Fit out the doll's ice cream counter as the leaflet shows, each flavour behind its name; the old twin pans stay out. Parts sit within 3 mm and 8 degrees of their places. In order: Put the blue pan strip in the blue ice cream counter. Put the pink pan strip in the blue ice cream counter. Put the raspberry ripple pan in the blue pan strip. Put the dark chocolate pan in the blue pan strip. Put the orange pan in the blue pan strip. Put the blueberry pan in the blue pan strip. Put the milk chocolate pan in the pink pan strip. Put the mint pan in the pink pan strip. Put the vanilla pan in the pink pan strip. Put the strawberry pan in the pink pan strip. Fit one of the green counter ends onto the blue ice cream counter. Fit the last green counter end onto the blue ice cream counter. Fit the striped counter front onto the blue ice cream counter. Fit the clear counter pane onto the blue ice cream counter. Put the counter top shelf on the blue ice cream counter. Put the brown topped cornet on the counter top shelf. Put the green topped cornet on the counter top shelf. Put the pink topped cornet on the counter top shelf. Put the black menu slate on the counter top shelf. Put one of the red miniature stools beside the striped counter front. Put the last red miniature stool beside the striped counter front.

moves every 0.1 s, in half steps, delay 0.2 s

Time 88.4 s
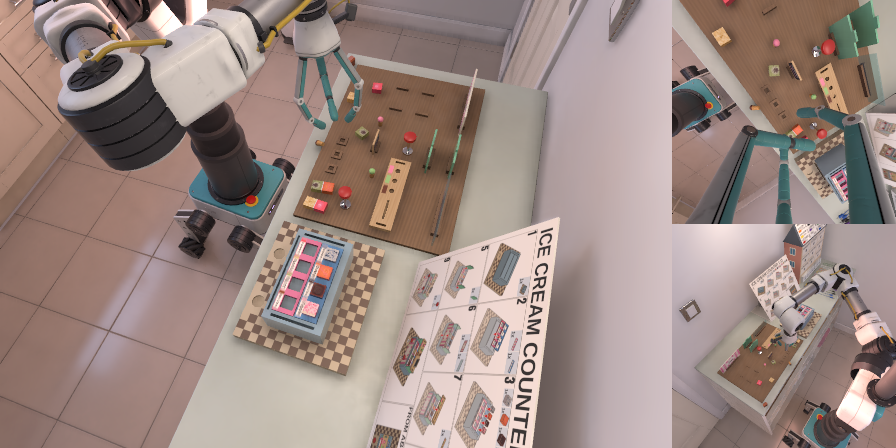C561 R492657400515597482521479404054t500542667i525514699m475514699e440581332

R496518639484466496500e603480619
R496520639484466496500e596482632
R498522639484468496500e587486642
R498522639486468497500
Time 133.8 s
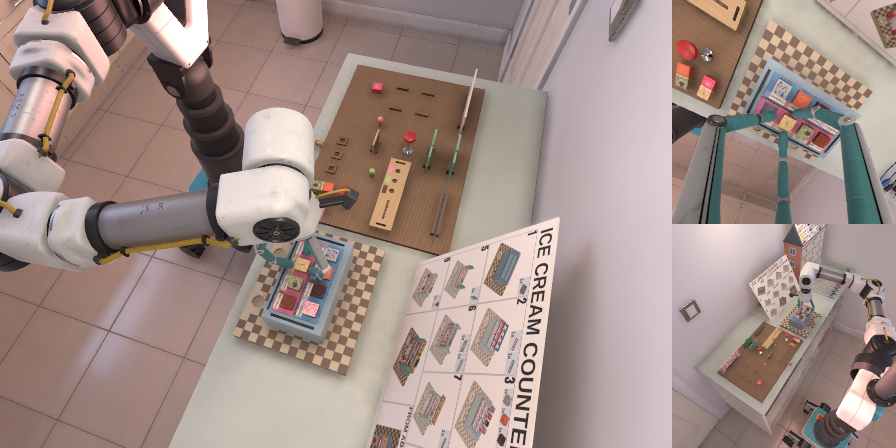C561 R479665323499600498468498405033t500479698i521511699m479511699e392606314

R501472506
R506456526m501500500
R515450551i498498500
R525454586500498500500i497497500
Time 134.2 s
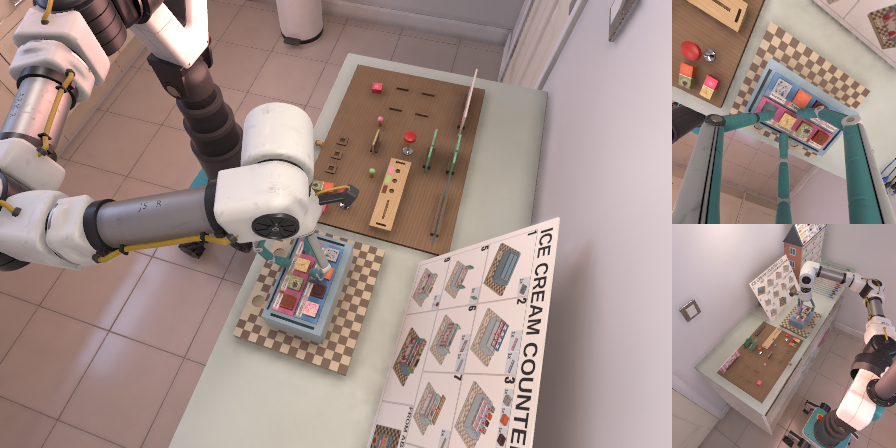C561 R479662324498600498468498405039t500477699i524515700m478512699e393606314

R534468615
R540484635500496500500
R542494642500496500500e581496513
R542500642502496500500e586496518
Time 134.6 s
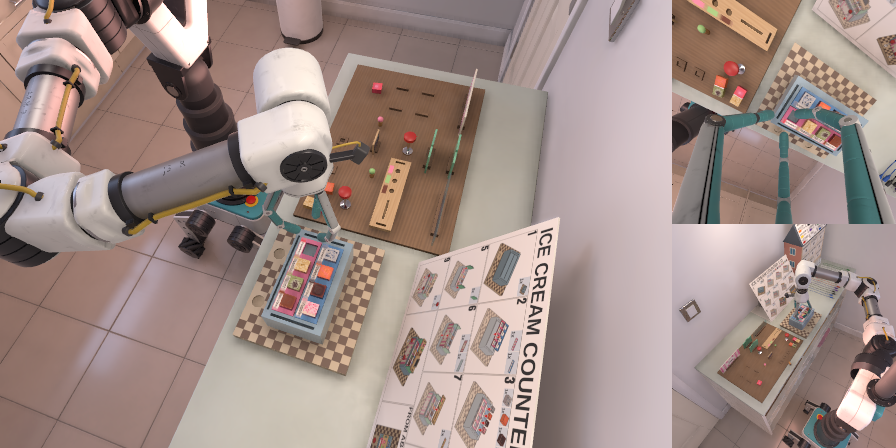C561 R483656339499600498469498405035t500477699i522512700m479512699e400604315

R542506642502496500500e591496524
R542510642502496499500
R540514643502494499500
R540512641
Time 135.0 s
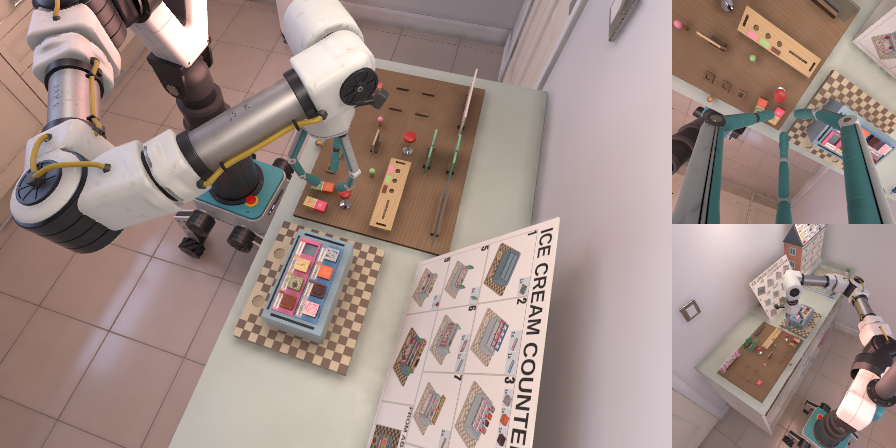C561 R492657366499600498472498404035t500477699i521512700m479512699e422603320

R540514641502494499500
R540514641
R540514641502496500500
R540516641500496498500
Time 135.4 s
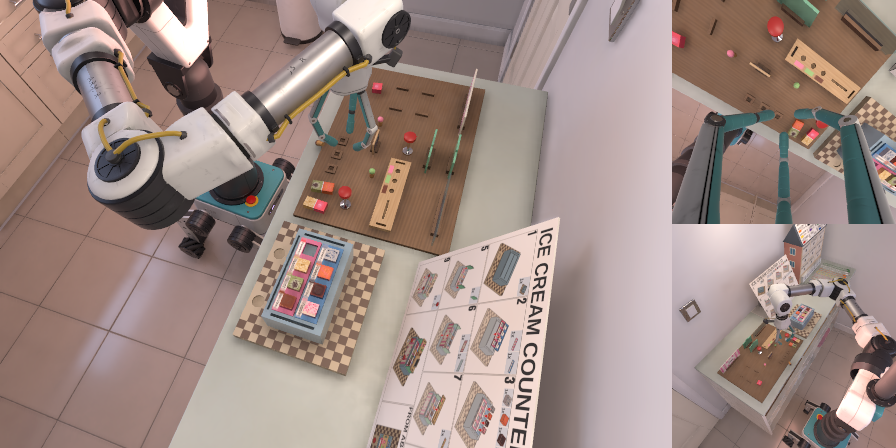C561 R499659388499600499475499403035t500477699i521512700m479512699e436604326

R542518642500494498500e594502580
R541522639
R541524639502496499500
R539532637502496499500
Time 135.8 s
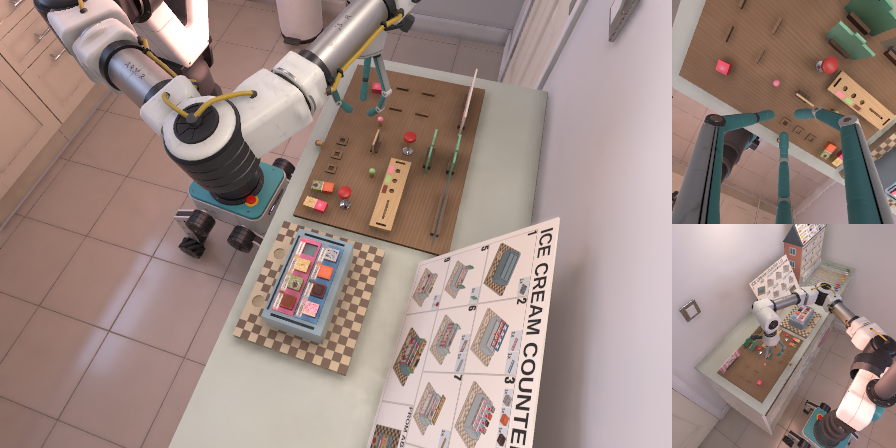C561 R508663415499600499478499402035t500477699i521512700m479512699e459604344

R538540633
R534550617
R527556595500498498500
R517554559
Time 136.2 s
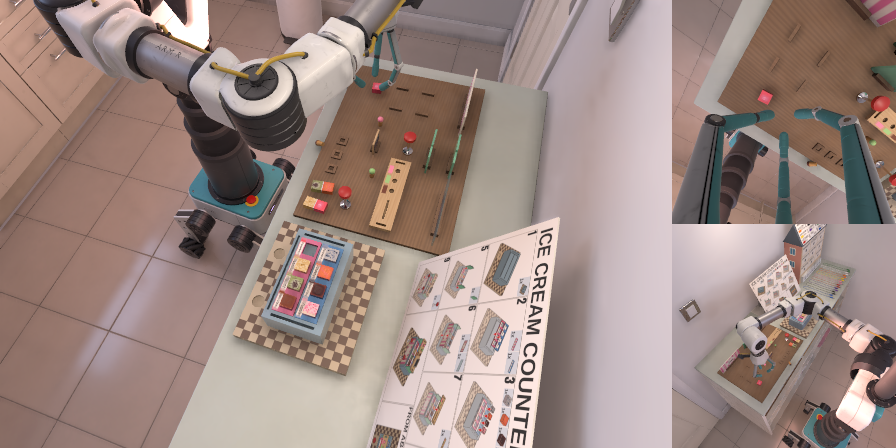C561 R515670439499600500480499402035t500477699i521512700m479512699e473607362

R508542529
R502524511
hold
hold
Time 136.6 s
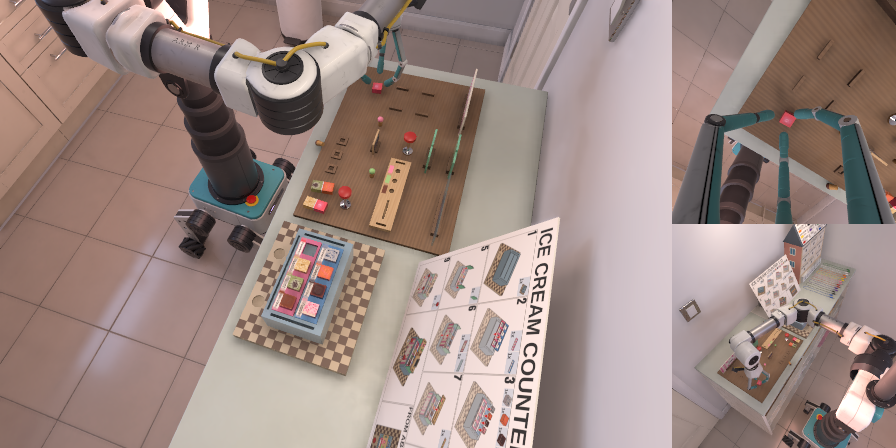C561 R517678446499600499480499402035t500477699i521512700m479512699e476610368

R498498501
hold
Rt500499500m499501500
R500506502
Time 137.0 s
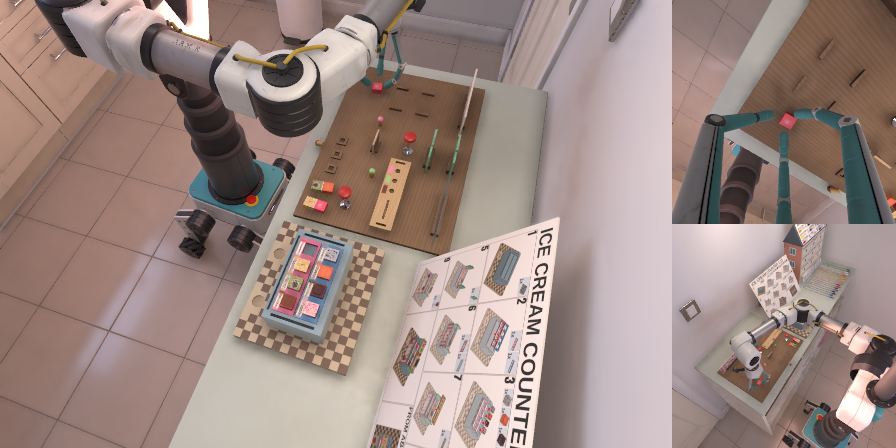C561 R517678446500600500480500402035t500477699i521512700m479512699e476611368

R499512504500498500500
R500516502
R499514504
hold
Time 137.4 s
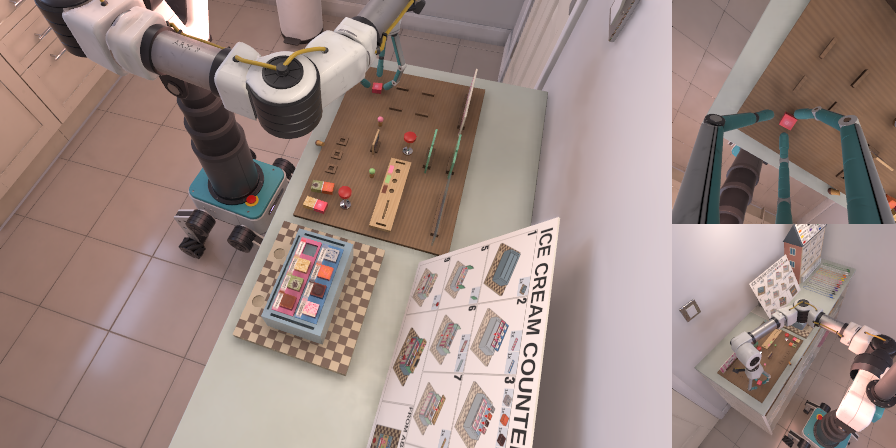C561 R517680446500600500481500402037t500476699i521512700m478513699e476612368

R500504502
R500500502
hold
hold
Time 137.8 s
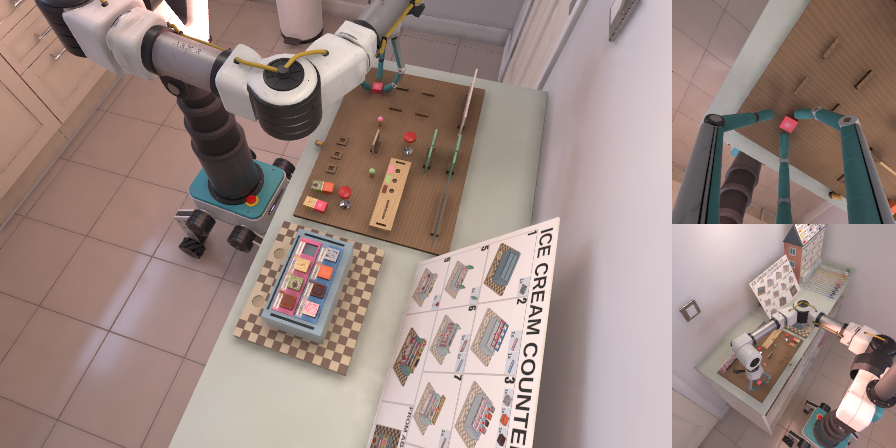C561 R517681446500600500481500402037t500476699i521512700m478513699e476613368

Rt500504500i495497500m504497500
Rm509495500
Rt500504500i495497500m504498500
Rt500504500i495497500m504498500
Rt500504500i499500499m500501500
Rt500500501i498499499m501500500
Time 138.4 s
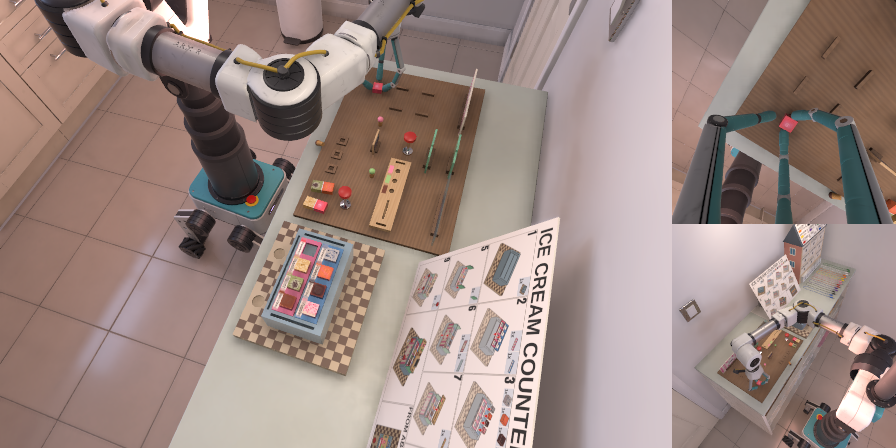C561 R517682446500600500481500402026t500480699i517509700m484509699e476613368

Rt500502499i493497498m506497498
Rt500504498i490495497m509495497
Rt500505498m509495497
Rt500504499i490496497m510496497
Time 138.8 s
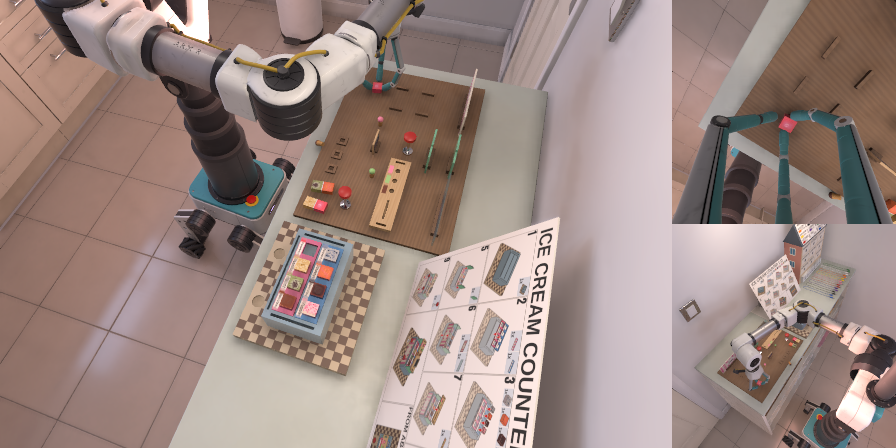C561 R517682446500600500481500402023t500482699i516508699m483509700e476613368

hold
hold
hold
hold
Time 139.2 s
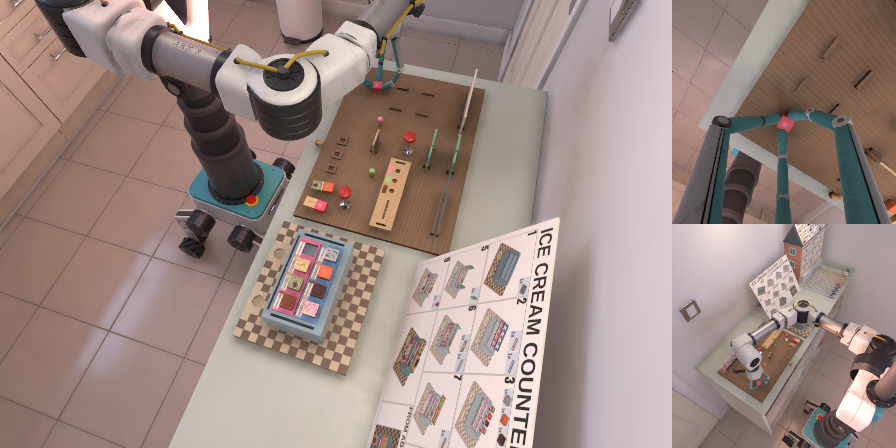C561 R517682446500600500481500402017t500487698i514505699m484506699e476613368

R498486501
R497472495
R490450473500502500500
R482438446
R472434411500504500500
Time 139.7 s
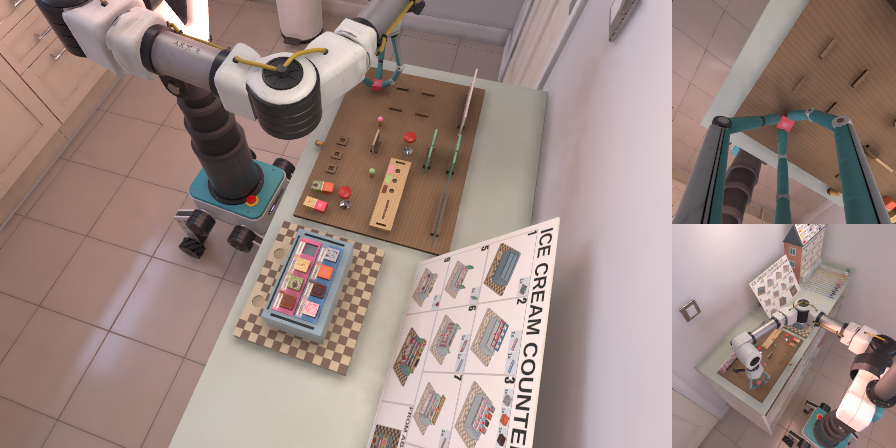C561 R517678444500600500481500402017t500487698i514505699m484506699e475611366

R463440386500504500500i490498498
R459448371500506502500
R456458364498506501500
R456464364497506503500i490498497
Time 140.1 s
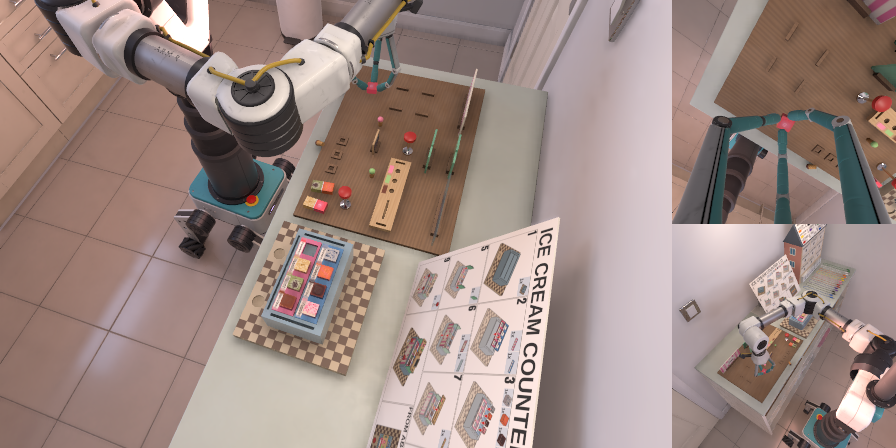C561 R512668429501600500479500402017t500487698i514505699m484506699e469607355

R457468362498506501500
R457470362500508502500
R455472362500508502500
R455474362497508503500
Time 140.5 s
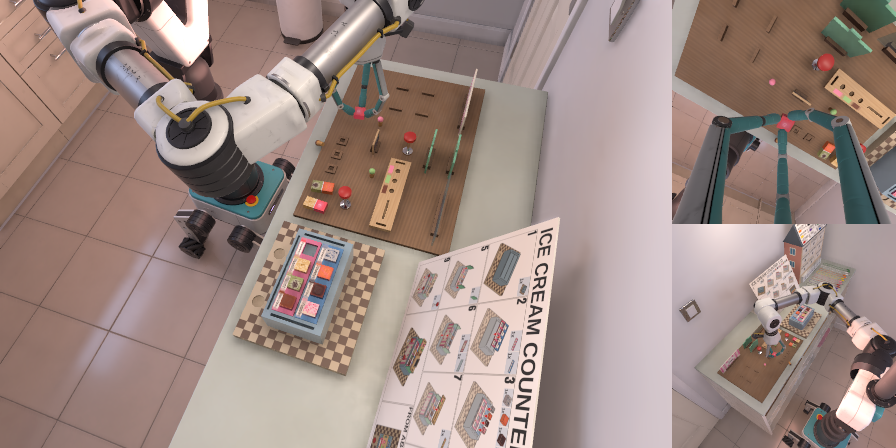C561 R504661401500600500474500403017t500487698i514505699m484506699e448605334

R455474362497508503500
R457474362e391490447
R455476360498506501500e388492453
R455480360498506501500e394492462
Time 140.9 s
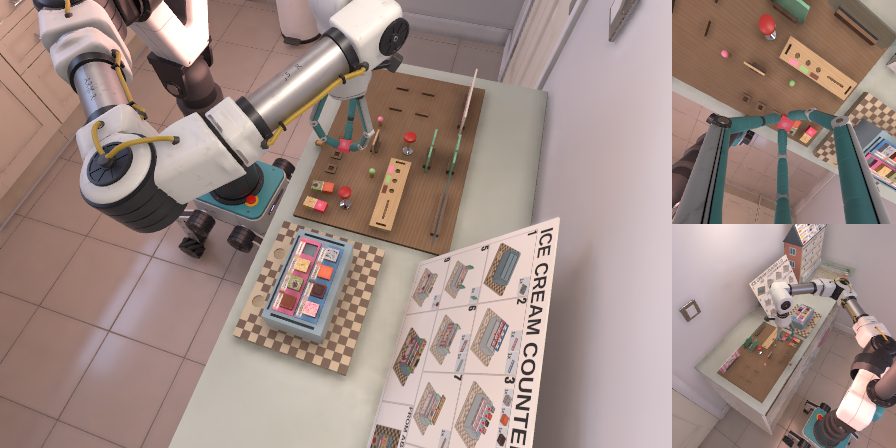C561 R497658379499600500470499404017t500487698i514505699m484506699e434604325

R455484360498508501500
R457492360
R456500364498506501500
R460516382
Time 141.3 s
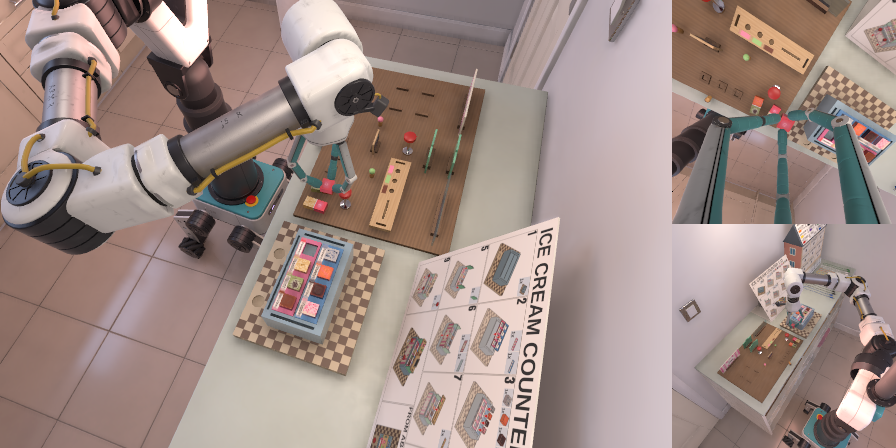C561 R489655354498600499467499406017t500487698i514505699m484506699e415603318

R469528404498504501500
R481536440
R490534473
R496522493
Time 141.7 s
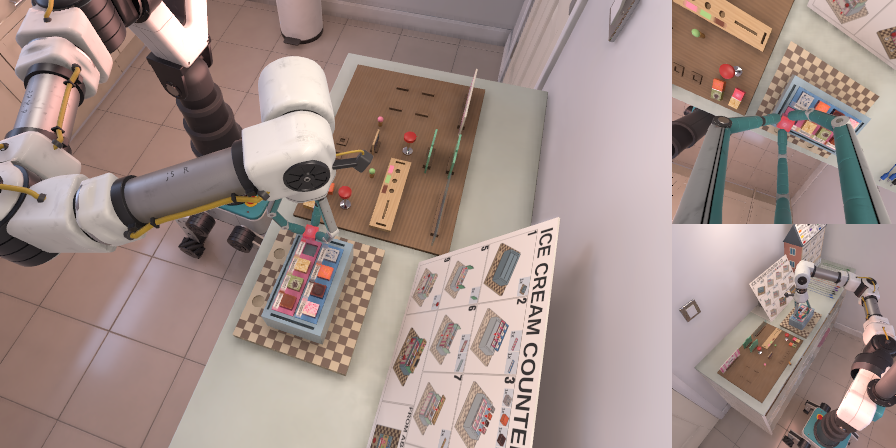C561 R482659332497600499464498407017t500487698i514505699m484506699e399605315

hold
hold
hold
hold
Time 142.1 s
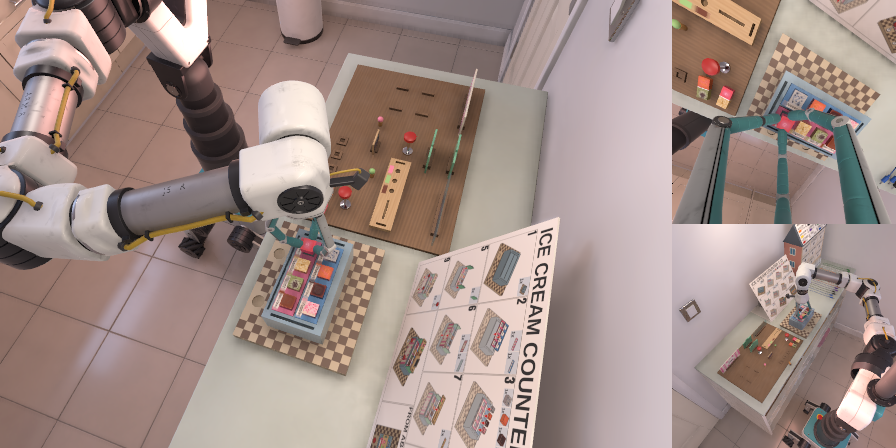C561 R482662331497600499464498407017t500487698i514505699m484506699e398606315

R501500504496502499500
R501502506494502499500
R501502506
R499502504496500499500
R499504504
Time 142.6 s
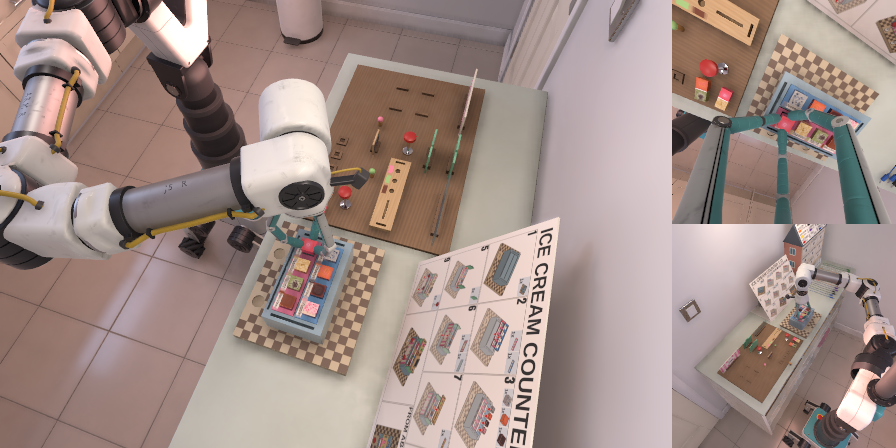C561 R482663331498600497463496407017t500487698i514505699m484506699e398606315

R499506504i489499497
R499508504
R500506502
R500504502i490498496
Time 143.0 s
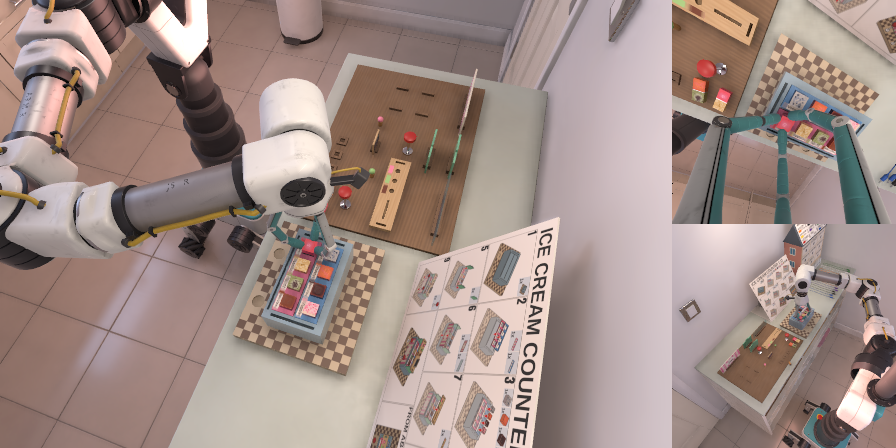C561 R482664331498600495463495407017t500488698i514505699m484506699e398606315

hold
hold
Ri490498497m510498498
hold
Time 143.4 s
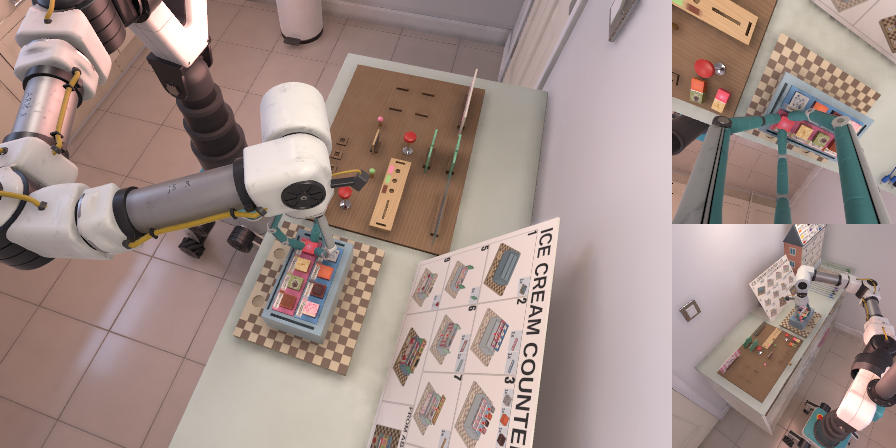C561 R482665331498600495463495407017t500488698i514505699m484506699e398606315

hold
R497498503t500501500i495499499m505499499
Rt500499500i500500501m500500499
Ri501501500m499500500
R497498503t500498500i501501500m499501500
Rt500497500i502502499m498501500
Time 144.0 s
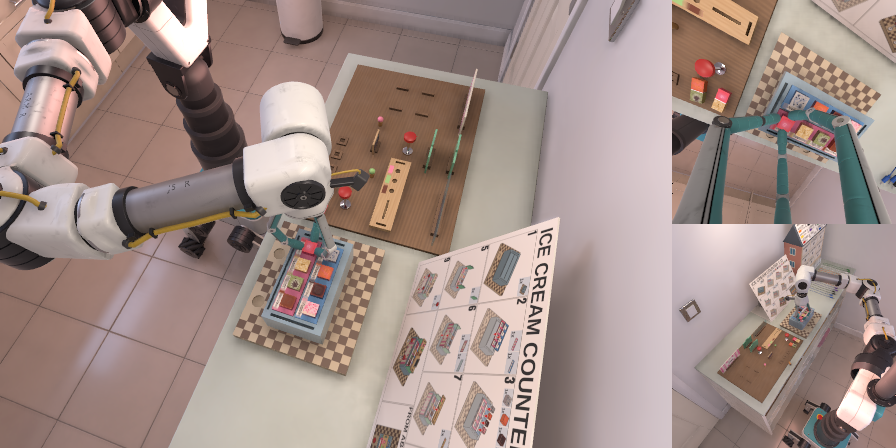C561 R482665331498600495463495407019t500487698i515505699m482506699e398606315

Rt500497500i502502500m498502500
Rt500494501i505505500m495504500
Rt500494501m495506500
Rt500494502i503504501m496506501
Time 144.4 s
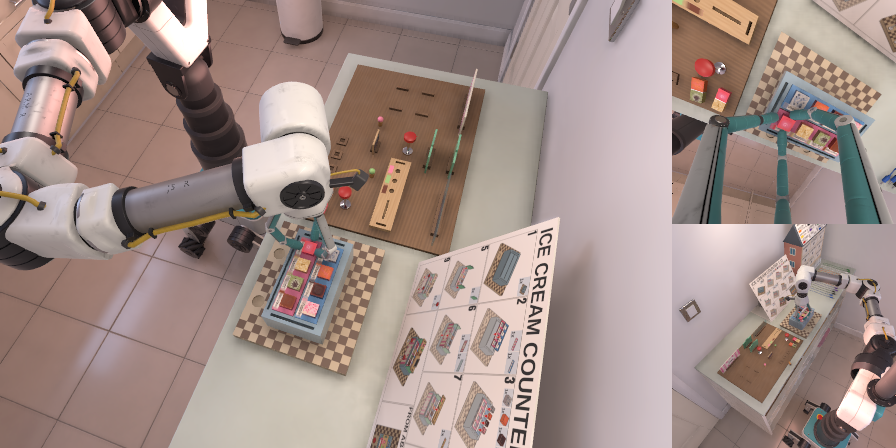C561 R482665331498600495463495407024t500484698i517507699m481508699e398606315

R500496502m500502501
R500486502i501502501m502499501
R501472504500504500500t500499500m502499500
R515456516500510500500
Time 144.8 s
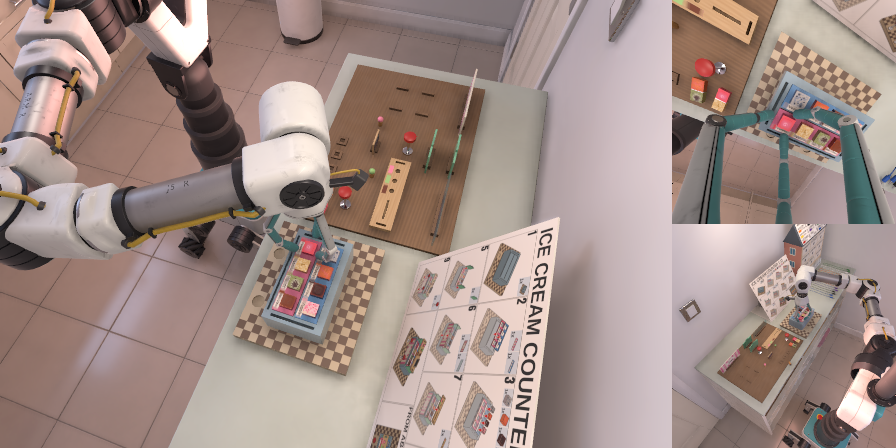C561 R482665331498600495463495407036t500477700i521512700m478513700e398606315

R534446531500518498500
R558450549500530498500e569482510
R577458564500538498500e588480517
R587470574500546498500e599480524
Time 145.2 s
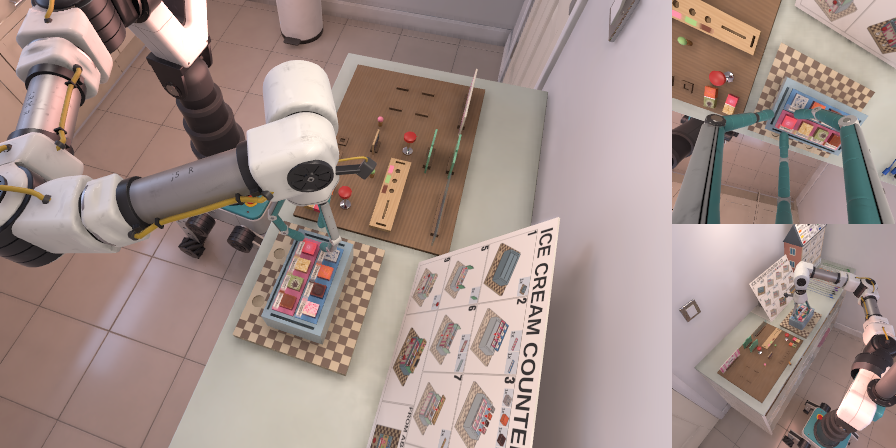C561 R485658334498600496457496410036t500476700i521512700m479512700e401605315

R589478577500550498500e596490527
R587488574500554498500e592496530
R586492572501556496500e587498533
R584494569501558496500
